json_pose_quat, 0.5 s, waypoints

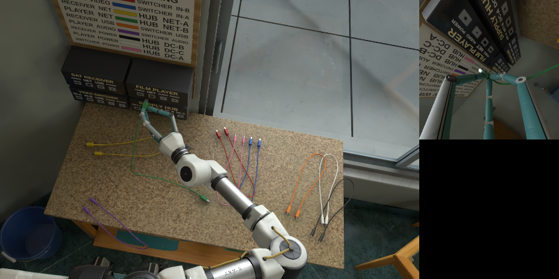R 614 -98 362, 74 66 -15, -67 71 -19, 8, tips 0 -15 200, 7 5 200, -7 5 199. Base. Camera 14 -292 1419, 45 -3 -89, 11 -99 8
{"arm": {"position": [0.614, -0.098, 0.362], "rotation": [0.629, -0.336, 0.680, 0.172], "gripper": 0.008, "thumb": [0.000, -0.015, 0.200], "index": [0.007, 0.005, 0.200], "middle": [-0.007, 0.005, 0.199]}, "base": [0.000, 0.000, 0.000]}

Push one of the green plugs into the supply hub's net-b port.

{"arm": {"position": [0.584, -0.074, 0.183], "rotation": [0.648, -0.250, 0.685, 0.222], "gripper": 0.000, "thumb": [0.000, -0.014, 0.199], "index": [-0.005, 0.003, 0.196], "middle": [0.004, 0.003, 0.195]}}
